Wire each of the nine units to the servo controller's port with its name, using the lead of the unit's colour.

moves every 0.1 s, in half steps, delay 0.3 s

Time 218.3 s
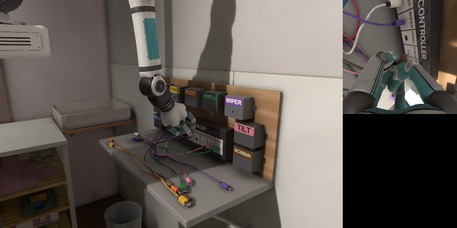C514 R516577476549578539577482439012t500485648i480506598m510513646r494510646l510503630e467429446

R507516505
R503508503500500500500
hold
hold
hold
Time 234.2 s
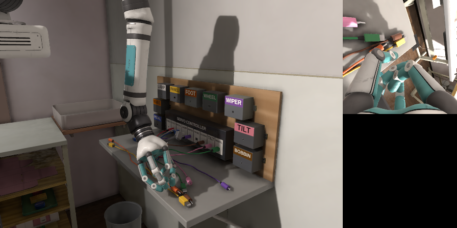C514 R496592410542575449430491429021t500480647i480506598m511514647r490514647l509503630e471443442

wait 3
R509496489501500513500
R521494478499498525500
R530494473500498533500
R530498473501498534500
R529502476500498533500
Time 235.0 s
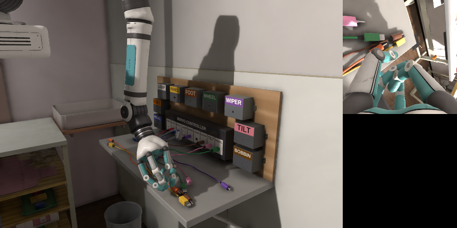C514 R497592409537577449431486429018t500480647i480506598m510514647r492512647l509503630e471441439

R526506479500498530500
R518512484500498521500
R510516491502498511500
R507518499
R511514506
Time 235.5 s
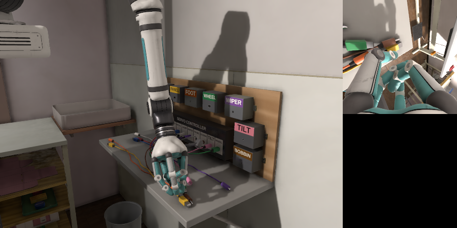C514 R503592403516585450438469428018t500480647i480506598m510514647r492512647l509503630e472440432

R515512508t500497501
R519510509t500493502
R519508509t500487504
R517506509t500481506
R506504503t500483505
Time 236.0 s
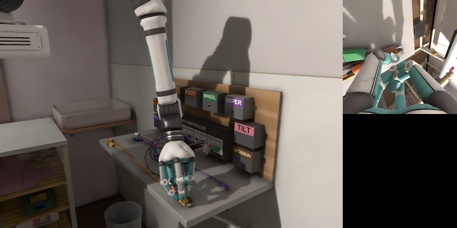C514 R507596403512586451440467427014t500487643i480506598m510514647r492512647l509503630e473444431

R500504500t500486504
Rt500491503
R496508498499500501500t500498501
Rt500503501
Rt500506502
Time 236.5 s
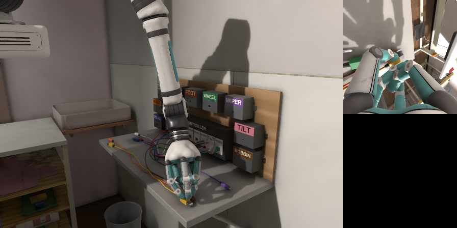C514 R511596405513586451440467427018t500481642i480506598m510514647r492512647l509503630e473445432

Rt500506504r498499500
R493498498t500501506r496498501
R489484502500500494500t500495507r494498501
R480474505499500487500t500488506r493499501
R471474510500502479500t500491501r499501500
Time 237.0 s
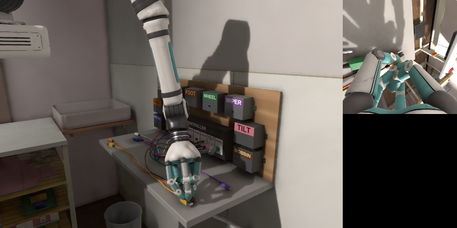C514 R511597405512586450440466427012t500488642i480506598m510514647r494512646l509503630e473446432

R461482514500502473500t500495499r502501500
R458490517499504469500t500501498r504501500
R457496518499504466500t500504497
R461500517500502467500
R468500513501502475500t500501499
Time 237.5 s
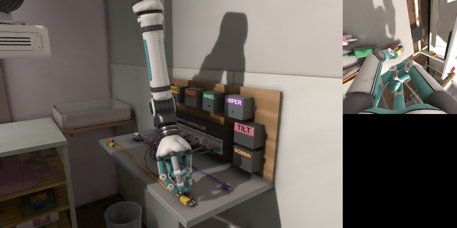C514 R506592407524583450436475428020t500479648i480506598m510514647r489511647l509503630e472440435

R481500506501502486500t500498501
hold
R499500499t500498501
hold
hold
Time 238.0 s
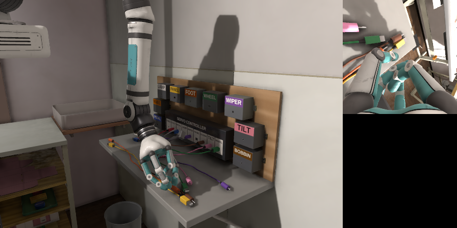C514 R497592411542575449430491429017t500481646i480506598m510514647r491511647l509503630e471443443

R509496489501496513500
R521494478499492525500
R528494472499490531500
R527498470498490534500
R525502471498490534500
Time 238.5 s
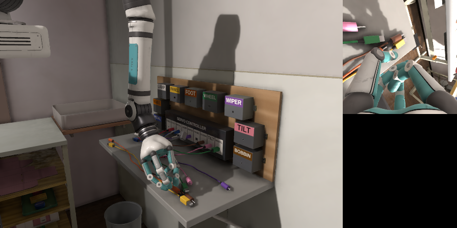C514 R500591409536578450433484428018t500480647i480506598m510514647r491511647l509503630e471441439

R525508477499492531500
R518514484500494521500
R510518491501496510500
R507516499
R511512506
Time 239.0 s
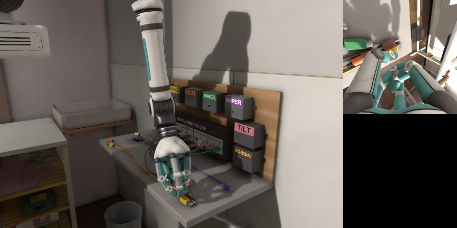C514 R506593402517586451445467423018t500480647i480506598m510514647r491511647l509503630e472440431

R515512511
R519510512t500493503
R519508512t500487505
R514506509t500481507
R506504503t500483506
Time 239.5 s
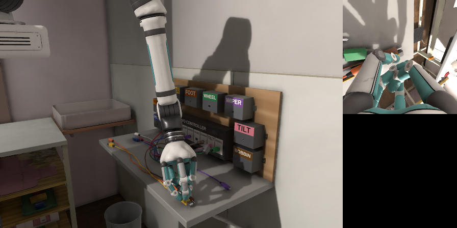C514 R510597404516586451446466423013t500488642i480506598m510514647r491511647l509503630e473445431

Rt500485504
Rt500489502
R496508498t500495500
Rt500501499
R492500500t500506499r500500499
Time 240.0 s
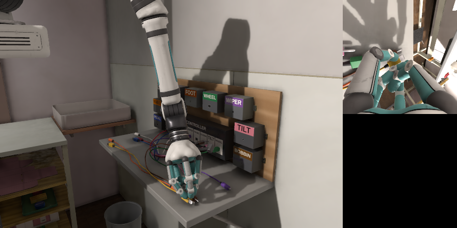C514 R512596405517586452446467423017t500481642i480506598m510514647r491511647l509503630e473445432

R484484501500500494500t500508501
R477472505499500487500t500507503
R470474509500502479500t500497506
R463484512503502473500t500493504
R457492512503502470500t500496500r500500501
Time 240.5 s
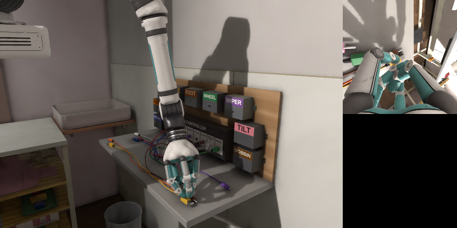C514 R510594406520585452445469423012t500489641i480506598m510514647r492511646l509503630e472442433

R454496512502504466500
R460498515501504469500t500502497
R468500513502502476500
R481500506503500486500t500501498
hold
